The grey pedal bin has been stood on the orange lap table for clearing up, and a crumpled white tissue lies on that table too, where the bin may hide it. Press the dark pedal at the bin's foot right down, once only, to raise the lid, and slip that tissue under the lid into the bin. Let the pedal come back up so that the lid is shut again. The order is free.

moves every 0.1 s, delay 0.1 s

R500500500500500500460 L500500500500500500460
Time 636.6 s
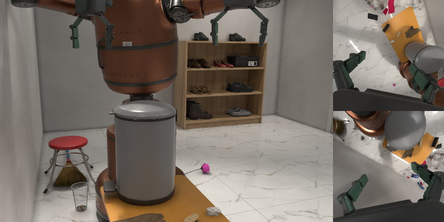C512 R434507541500600500590500457138e356454585 L560503511500600500410500543138e604450588

R502507498500500500460 L501504502500501500460
R505517494500500500460 L504510505500502500460
R509533488500500500460 L506521509499506501460
R512546483500500500460 L508531511499509502460
R513557480500500500460 L507541513498512502460
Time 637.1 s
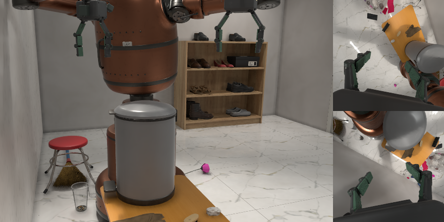C512 R436516538500600501590500457104e360459583 L562509513499600500412499548106e606454591

R513562479499500500460 L504546513498513502466
R511563479499502499460 L501548512498513502500e506514517
R509561481500506498460 L499549511498513502500e504511513
R506557483501512496460 L497549509498512502500e503507510
R504554486502517495460 L495550508498512502500e502507507
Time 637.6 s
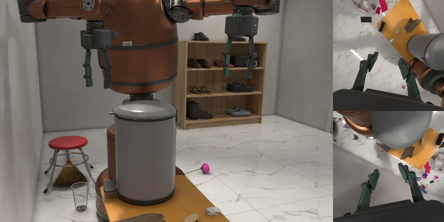C512 R441539530501600502589500454063e366470580 L563527518496600498422498562072e608459597

R502551488502520494460 L494549507498511502500e501507504
R501549490503522493460 L493549507498511502500e500506501
R501546491503523493460 L493549506498510502500e499505497
R500545493503523493500 L492549505498510502500e498504493
R498544495503523494500 L492549504498510502500e497502489
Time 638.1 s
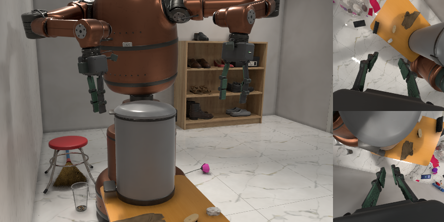C512 R442562525512599505568496427013e369487583 L560550520493600497434498575072e608461597

R496544497503522494500 L491549503498510502500e496504486
R496544500503522493500 L491549502498510502500
R496543502503522493500 L491550502498510502500
R496542504503523493500 L491550500498510502500
R495541506504523493500e493528518 L491549500498510502500
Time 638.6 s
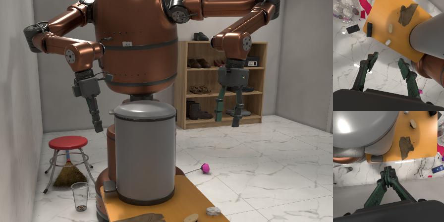C512 R440580525523597505541495409000e368500588 L556572521490599496446498584072e606464590

R495540509504523494500 L491549499498509502500
R494540511504522494500 L491549498498509502500
R494540514503522494500 L491550498498509502500
R494540516503522493500 L491550497498510502500
R495540519503523493500 L492550496498510502500
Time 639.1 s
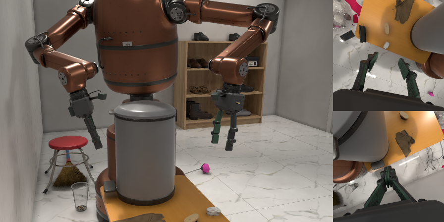C512 R439596529531595502513498401000e365510595 L553591521487599496456498590072e604476587

R495539522504523493500 L493549495498510502500
R496539525504522493500e488530534 L494549494498510502500
R496539528504522493500e489529536 L494549493498510502500
R497540531503520494500e490529538 L496547492498509501500
R497540534503518495500 L497544492499507501500
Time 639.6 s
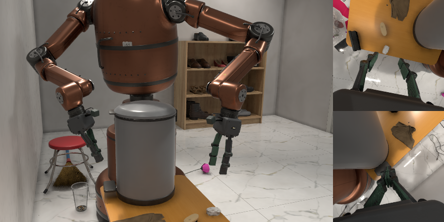C512 R436614540541591495477505403000e360525612 L550614518483598497472498596072e597499585

R498536534502513496500 L499536493499504500500
R499530530 L499528494
R499521521 L500517496
L500509498
hold
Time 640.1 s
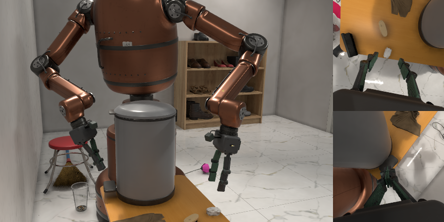C512 R436626551543590492467508406000e359533624 L550625515483598497475499597072e592508584

hold
hold
L498510500
L497522499500501499500
L497536498501502499500
L498544497501502498500
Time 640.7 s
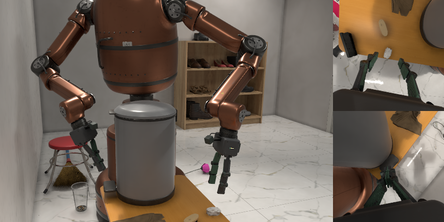C512 R436626551543590492467508406000e359533624 L549629515483599497476499597072e589512583

L498546498
L497544499500501498500
L498535499
L498527500
L499515499
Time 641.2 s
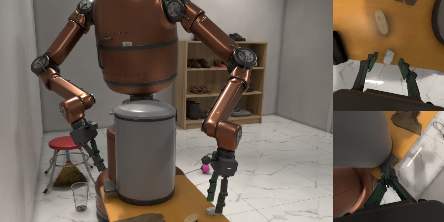C512 R436626551543590492467508406000e359533624 L548647514485599499478498597072e578524580

hold
hold
L500500500500500500460
L500500501500500500460
L500500501500500500460
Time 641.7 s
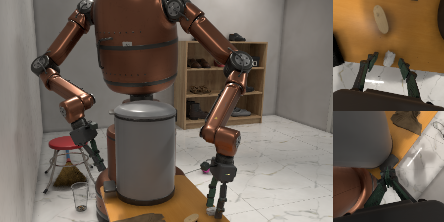C512 R436626551543590492467508406000e359533624 L548650514485599498478498597072e577525580

L500499500500500500460
L500499500500500500460
L500499500500500500460
L500499500500500500460
L500499500500500500465
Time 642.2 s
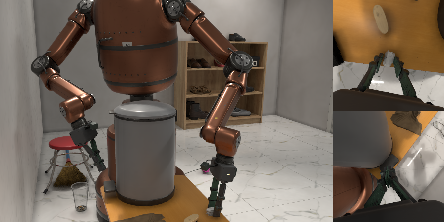C512 R436626551543590492467508406000e359533624 L548650514485599498478498597034e577525580

hold
L500500500
hold
hold
hold
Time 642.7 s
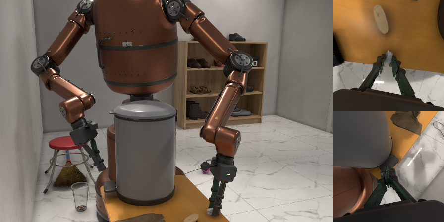C512 R436626551543590492467508406000e359533624 L548650514485599498478498597022e577525580

hold
hold
L500486500
L500471500
L500451499501498499500
L498440500503496499500
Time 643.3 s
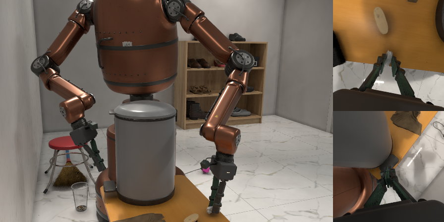C512 R436626551543590492467508406000e359533624 L548645514485599498477499597021e582520581

L495432499505493497500
L492429499508490495500
L488428498509488494500
L484429497510487493500
L481430497511486493500
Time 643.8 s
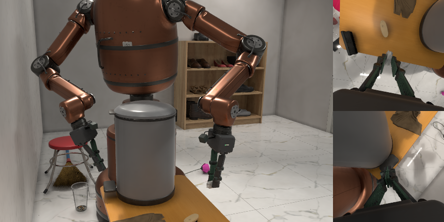C512 R436626551543590492467508406000e359533624 L545617514491600504465494594021e591504577

L478430497511486493500
L475431497511485493500
L473432498511485493500
L470433499511484492500
L467434500512484492500
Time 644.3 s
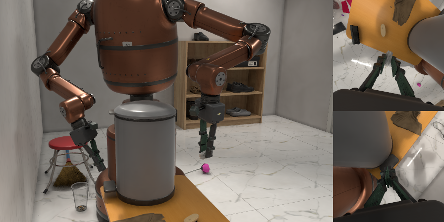C512 R436626551543590492467508406000e359533624 L537591512499599515448486584021e590496569

L464437502513483491500
L464442504513483491500
L468454505511485492500e477493470
L476466505509489494500e482488475
L486481503506493497500e489489484
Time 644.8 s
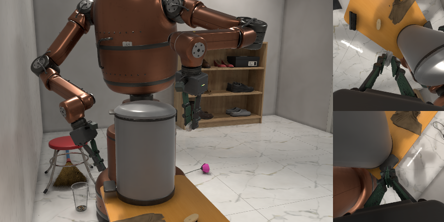C512 R436626551543590492467508406000e359533624 L522565513506594532426482565021e580491554

hold
L498497501
L499499501
hold
hold
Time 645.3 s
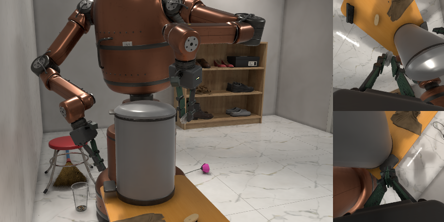C512 R436626551543590492467508406000e359533624 L519561514506593536423481561021e579489552

R505510501501503500500
R510520501502507499500
R513529502503510498500
R510530502503510498500e521514504
R507527501502507498500e517510501
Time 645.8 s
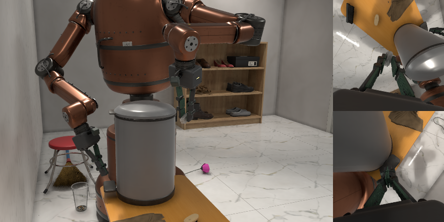C512 R439634551544589491459511410000e365538625 L519561514506593536423481561021e579489552

R503523501501504499500
R501518500
R500514500
R500512500
R499513500
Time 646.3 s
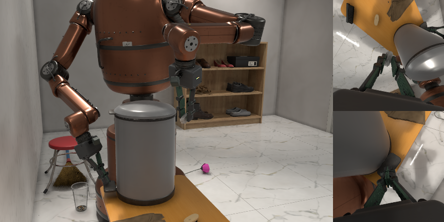C512 R440641551545589490456513411000e369539625 L519561514506593536423481561021e579489552

R499516500
R499518500
R500519500
R500519500
R499520500
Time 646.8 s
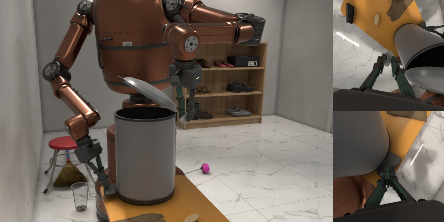C512 R440645551545589491456513411000e371540624 L519561514506593536423481561021e579489552

R499519500
hold
R499510500
hold
hold
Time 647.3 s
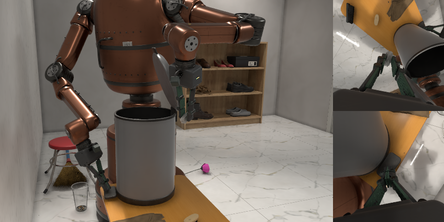C512 R440648551545589491456513411000e374541624 L519561514506593536423481561021e579489552

hold
R499506500
R499504500
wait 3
L491496507502497498500e496495494
L481492514504494496500e492492489
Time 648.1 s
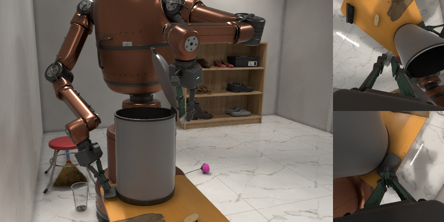C512 R440648551545589491456513411000e374541624 L519561514506593536423481561021e579489552

L467487523506490493500e484489481
L458484528508488492500e478489477
L452484529509485491500e472490473
L449487528510484490500e468496473
L449492527511483489500e465499473
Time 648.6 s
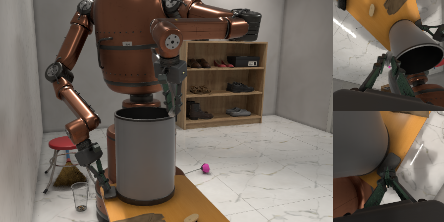C512 R440648551545589491456513411000e374541624 L504556524509588546413485547021e570485543

L451498526511483489500e464504476
L456507526511483490500
L461517527510483490500
L469528529510484491500
L475535530508486491500
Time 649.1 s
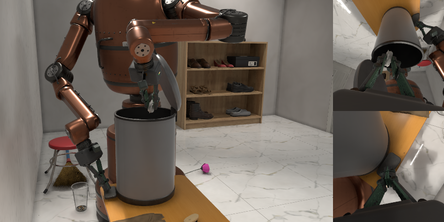C512 R440648551545589491456513411000e374541624 L486558535509579561403494522021e556490536

L484538529505491494500
L491537526
L497532521
L499526516500499501533
L500516510
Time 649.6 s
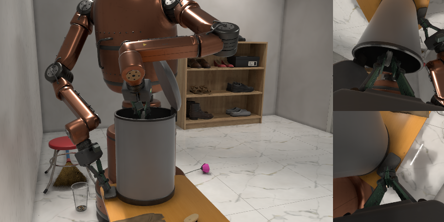C512 R440648551545589491456513411000e374541624 L480572546508574567401500512021e553500538

L500508505
hold
hold
hold
hold
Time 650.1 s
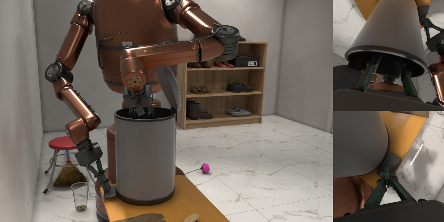C512 R440648551545589491456513411000e374541624 L480575548507574567401499512053e554501539

hold
hold
hold
L500489493
L501477485499501500500
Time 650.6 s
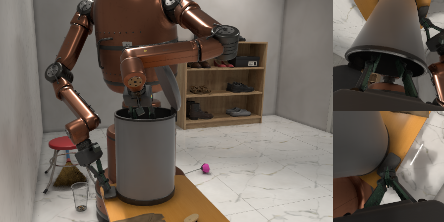C512 R440648551545589491456513411000e374541624 L480575548507574567401499512054e554501539

L504461474498503501500
L510454468496506503500
L519455466494511507500
L528462467492515509500
L538474469491517511500
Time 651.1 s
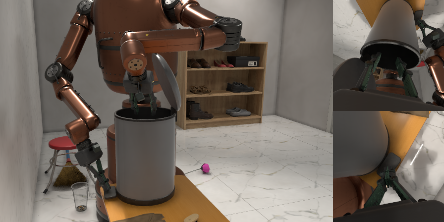C512 R440648551545589491456513411000e374541624 L483561538508577563402496517054e556492536

L544485470490518511500
L551497471489518511500
L554506472489518511500
L555513470489518511500
R499503500 L554516469490517511500
